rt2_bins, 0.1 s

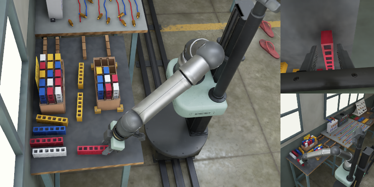R 500 401 862, 42 -3 -91, 7 100 0, 38. Base. Camera 562 994 2093, -16 -56 -81, -98 15 9

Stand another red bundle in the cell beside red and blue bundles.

0 128 128 124 128 128 128 166 128 128 128
